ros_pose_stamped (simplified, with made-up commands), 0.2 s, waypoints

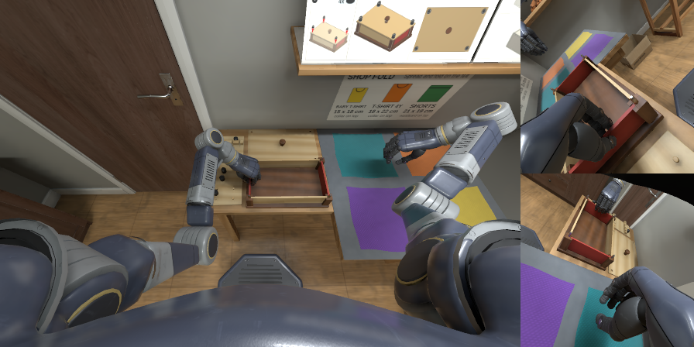R 468 -472 173, 0 -1 -100, 27 96 0, 15, tips 15 32 124, 21 62 125, 3 62 125, -13 62 122, -27 64 109. L 439 40 68, 1 -5 -100, 22 97 -4, 0, tips 14 -39 124, 21 -55 126, 3 -52 125, -13 -48 121, -28 -50 110. Base. Head 0 60. Camera 100 -2 725, 50 0 -87, 0 -100 0
right_pose: {position: {x: 0.4684, y: -0.4722, z: 0.1730}, orientation: {x: 0.138, y: 0.990, z: -0.002, w: 0.002}}
right_gripper: {position: 0.0152}
right_thumb: {thumb_x: 0.0153, thumb_y: 0.0316, thumb_z: 0.1239}
right_index: {index_x: 0.0212, index_y: 0.0616, index_z: 0.1254}
right_middle: {middle_x: 0.0034, middle_y: 0.0620, middle_z: 0.1254}
right_ring: {ring_x: -0.0130, ring_y: 0.0618, ring_z: 0.1217}
right_little: {little_x: -0.0273, little_y: 0.0643, little_z: 0.1091}
left_pose: {position: {x: 0.4386, y: 0.0400, z: 0.0684}, orientation: {x: 0.111, y: 0.994, z: -0.022, w: 0.010}}
left_gripper: {position: 0.0000}
left_thumb: {thumb_x: 0.0144, thumb_y: -0.0390, thumb_z: 0.1240}
left_index: {index_x: 0.0214, index_y: -0.0552, index_z: 0.1261}
left_middle: {middle_x: 0.0033, middle_y: -0.0525, middle_z: 0.1252}
left_ring: {ring_x: -0.0128, ring_y: -0.0483, ring_z: 0.1213}
left_little: {little_x: -0.0275, little_y: -0.0501, little_z: 0.1096}
base: {forward: 0.0000, left: 0.0000, turn_left: 0.000}
head: {pan: 0.002, tilt: 1.049}

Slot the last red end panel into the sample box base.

right_pose: {position: {x: 0.4686, y: -0.4725, z: 0.1729}, orientation: {x: 0.138, y: 0.990, z: -0.002, w: 0.002}}
right_thumb: {thumb_x: 0.0155, thumb_y: 0.0321, thumb_z: 0.1243}
right_index: {index_x: 0.0212, index_y: 0.0618, index_z: 0.1255}
right_middle: {middle_x: 0.0035, middle_y: 0.0619, middle_z: 0.1255}
right_ring: {ring_x: -0.0130, ring_y: 0.0614, ring_z: 0.1217}
right_little: {little_x: -0.0281, little_y: 0.0642, little_z: 0.1091}
left_pose: {position: {x: 0.4368, y: 0.0403, z: 0.0644}, orientation: {x: 0.110, y: 0.994, z: -0.024, w: 0.003}}
left_gripper: {position: 0.0047}
left_thumb: {thumb_x: 0.0146, thumb_y: -0.0359, thumb_z: 0.1244}
left_index: {index_x: 0.0215, index_y: -0.0586, index_z: 0.1263}
left_middle: {middle_x: 0.0027, middle_y: -0.0557, middle_z: 0.1253}
left_ring: {ring_x: -0.0128, ring_y: -0.0516, ring_z: 0.1212}
left_little: {little_x: -0.0275, little_y: -0.0531, little_z: 0.1096}
base: {forward: -0.0001, left: 0.0001, turn_left: 0.000}
head: {pan: 0.000, tilt: 1.048}
